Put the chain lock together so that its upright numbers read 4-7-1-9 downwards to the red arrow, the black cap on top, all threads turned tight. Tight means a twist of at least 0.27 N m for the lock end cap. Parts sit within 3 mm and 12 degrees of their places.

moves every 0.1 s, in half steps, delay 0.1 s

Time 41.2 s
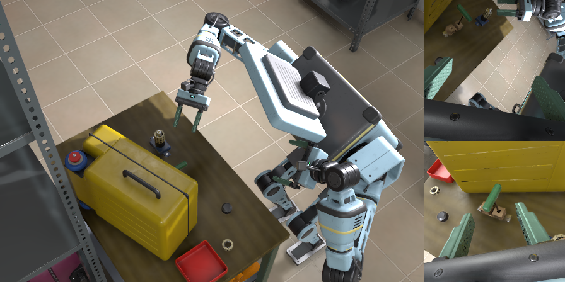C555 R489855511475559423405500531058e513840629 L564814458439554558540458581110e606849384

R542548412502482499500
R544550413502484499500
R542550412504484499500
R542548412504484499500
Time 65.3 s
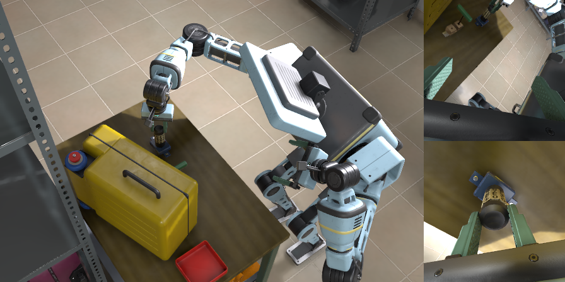C555 R463881531499600499401499516037e494832603 L564814458439554558540458581110e606849384

R500500500501610498500
R500500500501612498500
R500500500501610498500e501494502
R498500499501608498500
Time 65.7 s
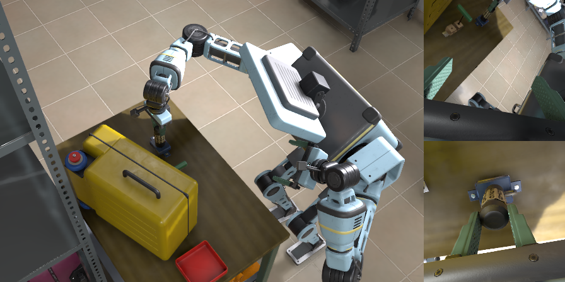C555 R463881531499600500446499584037e493832602 L564814458439554558540458581110e606849384

R498500499501608498500
R498500499500610500500
R499500502500610500500e501496502
R499500502500610500500
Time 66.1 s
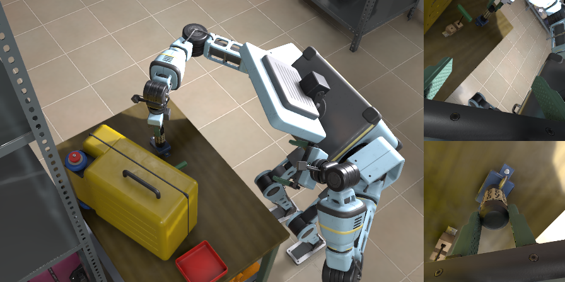C555 R463881531499600500525500597037e493831602 L564814458439554558540458581110e606849384

R499500502501610498500
R499500502501610498500
R499500502502596501500e500496500
R499500502502554499500
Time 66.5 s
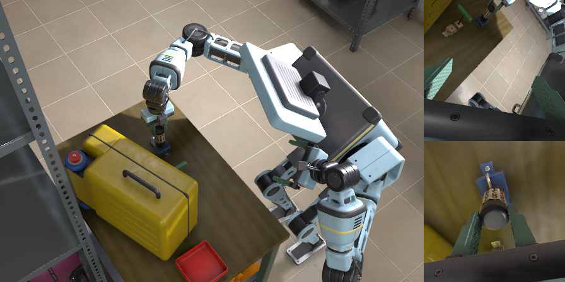C555 R463881531500600500584500555037e493831602 L564814458439554558540458581110e606849384

hold
hold
R499500502500454500509
R499500502500406500500
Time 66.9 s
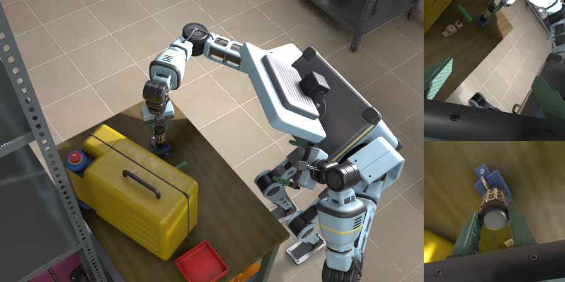C555 R463881531499600500593500537037e493831602 L564814458439554558540458581110e606849384

R499500502500390500500e501498502
R500500500500390500500
R501500498499390502500
R501502498499390502500
